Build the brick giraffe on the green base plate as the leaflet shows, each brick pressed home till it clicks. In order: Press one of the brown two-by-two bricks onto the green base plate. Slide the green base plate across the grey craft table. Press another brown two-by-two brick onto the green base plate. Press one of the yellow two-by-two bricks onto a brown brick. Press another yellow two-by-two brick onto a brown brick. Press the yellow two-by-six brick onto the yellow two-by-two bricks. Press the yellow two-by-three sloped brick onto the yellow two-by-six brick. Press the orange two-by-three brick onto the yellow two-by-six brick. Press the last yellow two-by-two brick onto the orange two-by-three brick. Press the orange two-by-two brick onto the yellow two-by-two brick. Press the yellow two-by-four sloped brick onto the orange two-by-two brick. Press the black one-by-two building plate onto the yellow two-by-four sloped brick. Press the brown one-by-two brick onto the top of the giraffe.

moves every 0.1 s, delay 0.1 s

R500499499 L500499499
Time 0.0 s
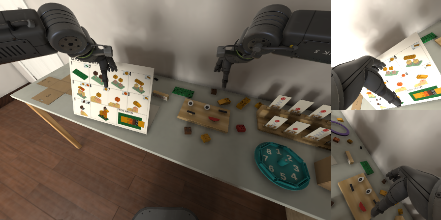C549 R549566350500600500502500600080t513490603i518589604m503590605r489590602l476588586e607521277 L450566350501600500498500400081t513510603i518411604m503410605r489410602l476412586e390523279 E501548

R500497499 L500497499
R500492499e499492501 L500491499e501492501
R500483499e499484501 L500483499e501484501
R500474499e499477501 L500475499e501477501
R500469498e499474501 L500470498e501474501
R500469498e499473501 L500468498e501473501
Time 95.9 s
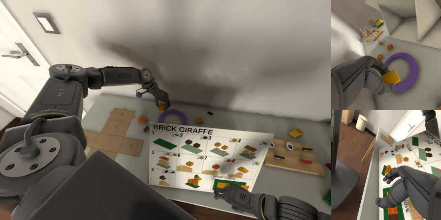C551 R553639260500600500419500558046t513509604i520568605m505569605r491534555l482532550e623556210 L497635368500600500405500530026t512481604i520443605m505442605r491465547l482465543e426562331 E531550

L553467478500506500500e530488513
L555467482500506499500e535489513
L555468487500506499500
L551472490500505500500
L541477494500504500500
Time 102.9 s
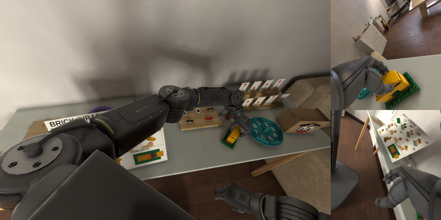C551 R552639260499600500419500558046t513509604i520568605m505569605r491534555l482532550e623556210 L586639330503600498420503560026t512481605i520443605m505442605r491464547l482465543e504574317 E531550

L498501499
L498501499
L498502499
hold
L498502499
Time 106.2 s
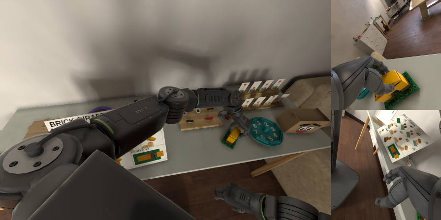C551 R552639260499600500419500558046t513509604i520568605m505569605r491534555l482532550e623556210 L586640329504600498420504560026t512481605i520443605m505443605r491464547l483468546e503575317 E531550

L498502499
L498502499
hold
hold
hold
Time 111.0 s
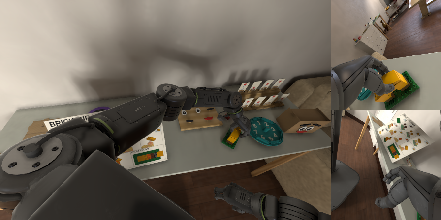C551 R552639260499600500419500558046t513509604i520568605m505569605r491534555l482532550e623556210 L587640329506600502421504561026t512482605i520443605m505443605r491464547l483468546e501574319 E531550

hold
L498501499
L498501499
L498502500
hold
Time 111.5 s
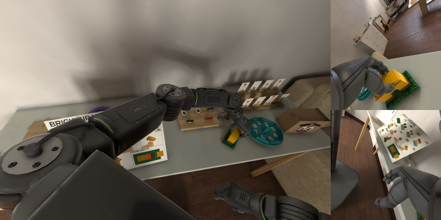C551 R552639260499600500419500558046t513509604i520568605m505569605r491534555l482532550e623556210 L587641329507600503421504561026t512481605i520443605m505443605r491464547l483468546e501575319 E531550

hold
hold
L498499499
L498497499
hold
L499497499
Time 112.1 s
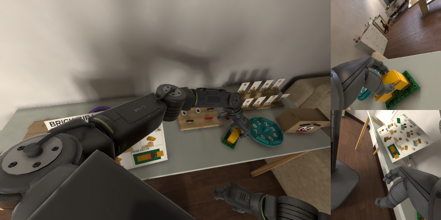C551 R552639260499600500419500558046t513509604i520568605m505569605r491534555l482532550e623556210 L587640329507600503421504561026t512481605i520443605m505443605r491464547l483468546e501575319 E531550

hold
hold
L499500499500501500500
L498501500
L498502499
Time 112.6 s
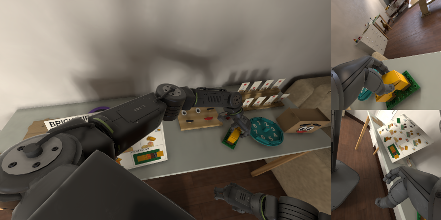C551 R552639260499600500419500558046t513509604i520568605m505569605r491534555l482532550e623556210 L587640329507600503421504561026t512482605i520443605m505443605r491464547l483468546e501574319 E531550

L498502499
hold
hold
hold
L498499499
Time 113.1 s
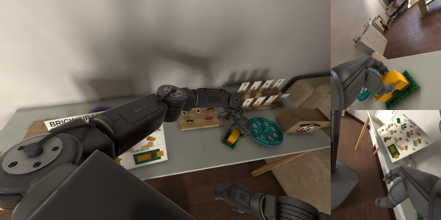C551 R552639260499600500419500558046t513509604i520568605m505569605r491534555l482532550e623556210 L587641329507600503422504562026t512481605i519443605m505443605r491464547l483468546e502575319 E531550

L498497499
hold
L499497499
hold
hold
L499500499
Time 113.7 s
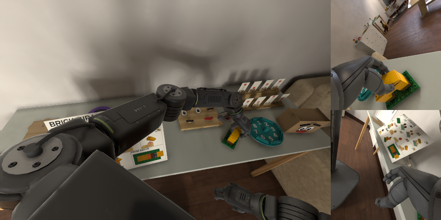C551 R552639260499600500419500558046t513509604i520568605m505569605r491534555l482532550e623556210 L587640329507600503421504562026t512482605i520443605m505443605r491464547l483468546e502574319 E531550

L498501499
L498502499
L498502499
hold
hold
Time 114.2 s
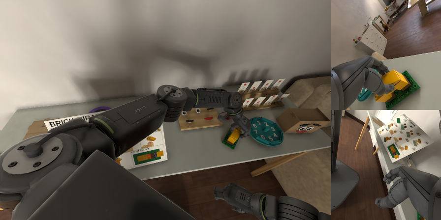C551 R552639260499600500419500558046t513509604i520568605m505569605r491534555l482532550e623556210 L587641329507600503422504562026t512482605i519443605m505443605r491464547l483468546e502575319 E531550

hold
L498503500t502483496i500507498m500507497r500502508l500499504
L498504500t503468489i499514496m500514495r500502506l500499502
L498506499t505458480i498520493m500520491r500501502l500499500
L498507499
L498508499i497521492l500500498
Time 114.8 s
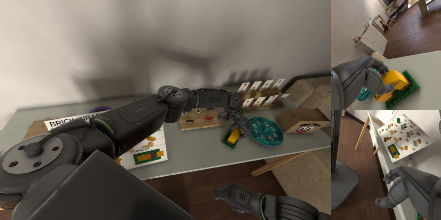C551 R552639260499600500419500558046t513509604i520568605m505569605r491534555l482532550e623556211 L587641329507600503421504562025t512481604i520443605m506443605r491466552l482467548e503575318 E531550

L498509499m497520491r500500498l500500498
L498509499
L498509499
Li497520493r500499498l501499498
hold
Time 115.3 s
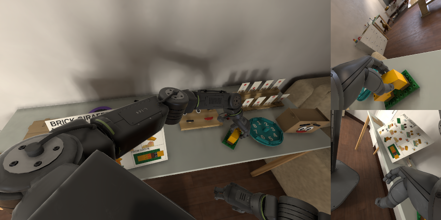C551 R553639260500600500419500558046t513509604i520568605m505569605r491534555l482532550e623556211 L588642330507600503421504562025t512480604i520443605m505442605r491466549l482467545e504576318 E531550

hold
L498504500t504467487i498515495m500515494l500500499
L498499500t501488498i499505499m500506499l500500501
L498498500t500501500i500499500m499500500r500500501
Lt500501500i500499500m499499500l500500501
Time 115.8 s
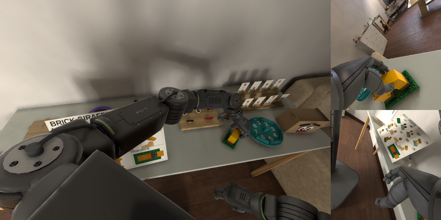C551 R553639260499600500419500558046t513509604i520568605m505569605r491534555l482532550e623556211 L587642329507600502421504562027t512481605i520442605m505442606r492465547l482466544e503576318 E531550

Lt500501500i500498500m500498500
L498499499t500501500i500498500m500498500
Lt500505500i500495500m500495500r500501501l500501501
Lt500509499i500490500m500490499l500500501
Lt501507500i500493500m500493500r500502503l500500501
Lt501503500r500501505l500500501
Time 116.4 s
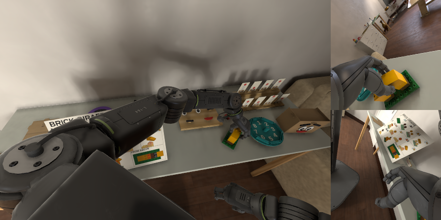C551 R552639260499600500419500558046t513509604i520568605m505569605r491534555l482532550e623556210 L587642329507600502421504562039t512487605i520436605m505435605r492465549l482466545e502576318 E531550

Ll500500501
Ll501502503
L497492500r500500502
L496480500
L485470505500496500500l500500501e475478525
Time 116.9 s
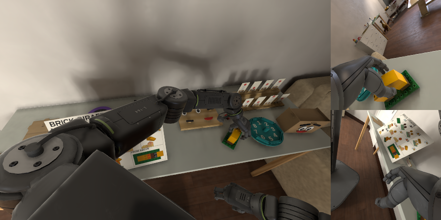C551 R552639260499600500419500558046t513509604i520568605m505569605r491534555l482532550e623556210 L587641329507600502422504562046t513490605i520432605m505432606r492467554l482468548e502575318 E531550

L467468511499490500500e453472537
L449471517499484501500e437469542
L439475519498481501500l500499501e431469537
L436477520497480501500e430469528
L437477520497480501500e433469520
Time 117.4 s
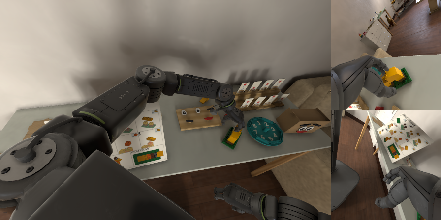C551 R552639260499600500419500558046t513509604i520568605m505569605r491534555l482532550e623556210 L574630334506600504413503549046t513490605i520432605m505432606r492467555l482468549e483564332 E531550

L437478521497480501500e435469513
L437478521498480501500
L437478522498480501500
L437478521498480502500
L437478522498480502500e441477492
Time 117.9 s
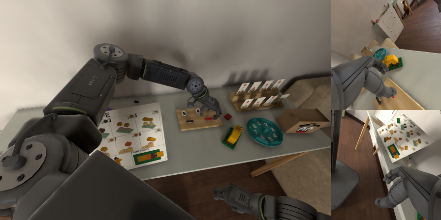C551 R552640260499600500419500558046t513509604i520568605m505569605r491534555l482532550e623557210 L548621343505600502403504522046t513490605i520432605m505432606r492467555l482467550e455552338 E531550

L437478522498480502500e442480488
L438478522498480502500e443483484
L438477521499480502500
L438478521499480502500
L438478521499481502500
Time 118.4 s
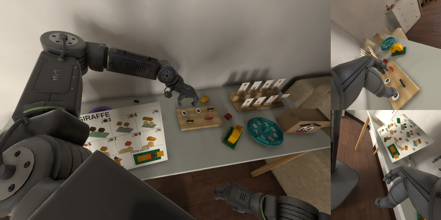C551 R552639260499600500419500558046t513509604i520568605m505569605r491534555l482532550e623556210 L522611353503600501400503493046t513490605i520432605m505432606r492467555l482467550e430543333 E531550

L444481520499482502500
L454484516499485502500
L468489511499490502500
L482494506
L493497502500498501500
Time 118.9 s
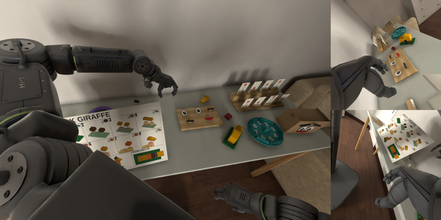C551 R553639260499600500419500558046t513509604i520568605m505569605r491534555l482532550e624556210 L501603360501600500405501470046t513490605i520432605m505432606r492467555l482467550e412544324 E531550

L498499500
hold
hold
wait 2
L501500499
hold
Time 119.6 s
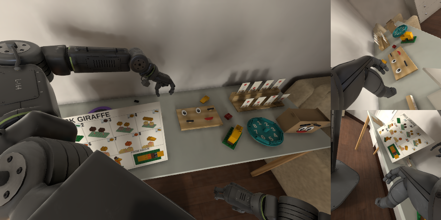C551 R553639260500600500419500558046t513509604i520568605m505569605r491534555l482532550e623556210 L499603361500600500405500468046t513490605i520432605m505432606r492467555l482467550e411544323 E531550

hold
hold
B500500501
B500500509
B500500525
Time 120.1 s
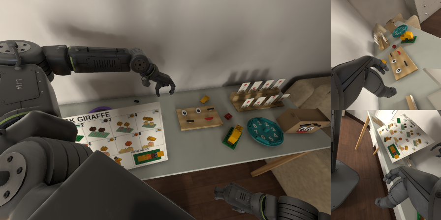C551 R553639260499600500419500558046t513509604i520568605m505569605r491534555l482532550e623556210 L499603361500600500405500468046t513490605i520432605m505432606r492467555l482467550e411544323 E531550

L500499499 B500499542
B500499556
B500499565
B500500568
B500500565
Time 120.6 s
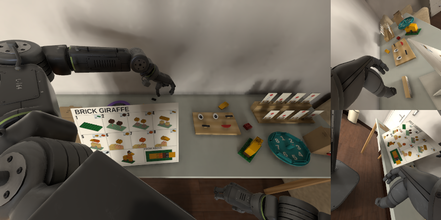C551 R553639260499600500419500558046t513509604i520568605m505569605r491534555l482532550e623556207 L499603361500600500405500468046t513490605i520432605m505432606r492467555l482467550e414544325 E531550

B500499557
B500499544
B500500528
hold
hold
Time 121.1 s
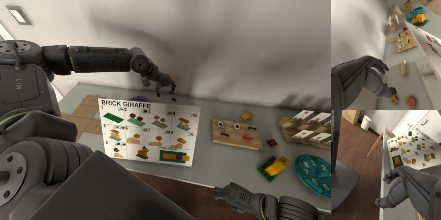C551 R553639260500600500419500558046t513509604i520568605m505569605r491534555l482532550e623556210 L499603361500600500405500468046t513490605i520432605m505432606r492467555l482467550e412544324 E531550

hold
hold
hold
hold
L489505506500496500500t500503500i500496500m500496500
L477511514500492500500t500504500
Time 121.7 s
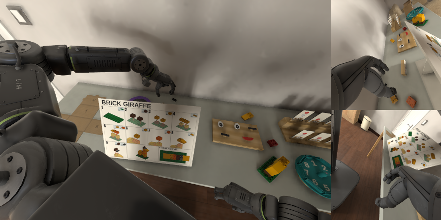C551 R553639260499600500419500558046t513509604i520568605m505569605r491534555l482532550e623556210 L499603361500600500405500468046t513490605i520432605m505431606r492467555l482467550e411544323 E531550

L463518524500487500500
L454523530500484500500
L448526533500482500500
L446527533500481500500
L444527531501481501500
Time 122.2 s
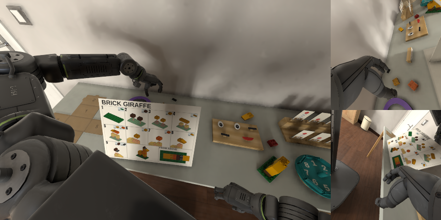C551 R553639260499600500419500558046t513509604i520568605m505569605r491534555l482532550e623556210 L483612372501600499414500449053t513494605i520428605m505428606r492467555l482467550e406548319 E531550

L444527530501481501500
L442528527501480501500
L441528525500480500500
L440527522501480500500
L439527519501481500500
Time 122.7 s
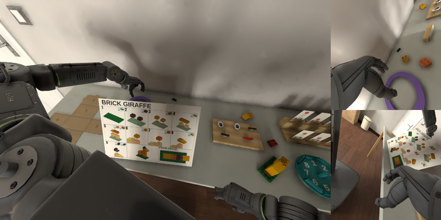C551 R553639260499600500419500558046t513509604i520568605m505569605r491534555l482532550e623556210 L458624385501600499432500427053t513494605i520428605m505428606r492467555l482467550e400552314 E531550

L438527515501480501500
L437527512500480501500
L437527509500481501500
L436527507501481501500
L436526505501481500500
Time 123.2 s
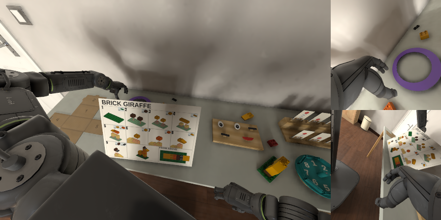C551 R553639260500600500419500558046t513509604i520568605m505569605r491534555l482532550e623556210 L432636391500600499455499411053t513494605i520428605m505428606r492467555l482467550e398554311 E531550

L439526504501482500500
L453526503500486501500
L469525502500491501500
L485518501
L494509500501498501500
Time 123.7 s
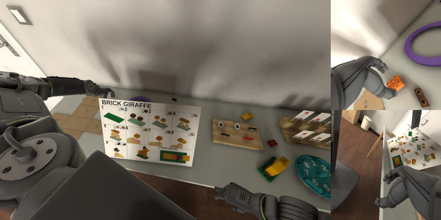C551 R553639260500600500419500558046t513509604i520568605m505569605r491534555l482532550e624556211 L411647393500600499475499403053t513494605i520428605m505428606r492467555l482467550e399557312 E531550

hold
hold
hold
hold
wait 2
L501499499
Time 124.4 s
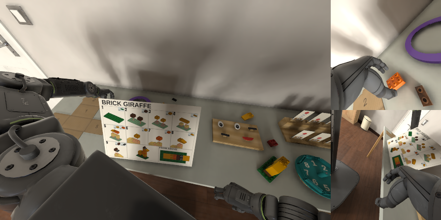C551 R553639260500600500419500558046t513509604i520568605m505569605r491534555l482532550e624556210 L410649393499600500476500403053t513494605i520428605m505428606r492467555l482467550e400558313 E531550

L502499499
hold
hold
hold
L500506498500500499500t500497500i500503500m500503500
L500514498t500495500i500505500m500505500
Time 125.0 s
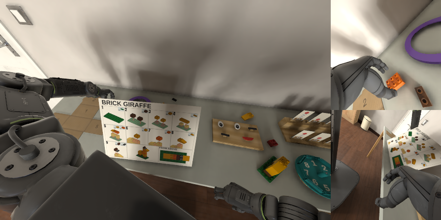C551 R553639260500600500419500558046t513509604i520568605m505569605r491534555l482532550e624556211 L411649393500600500476500403053t513494605i520428605m505428606r492467555l482467550e400558313 E531550

L499520498
L499520499t500495500i500505500m500505500
L500514499t500496500i500505500m500505500
Lt500496500i500505500m500506500
Lt500496500i500505500m501506500
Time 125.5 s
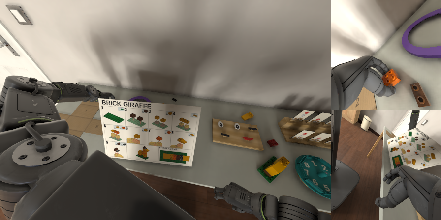C551 R553639260500600500419500558046t513509604i520568605m505569605r491534555l482532550e624556210 L410656393500600500476500403039t513487605i520436605m505435606r492467555l482467550e403563315 E531550

Lt500496500i500505500m501506500
Lt500496500i500505500m500506500
Lt500495500i500505500m500506500
Lt499500500i500505500m500501500
Lt500495499i499502499m500503498
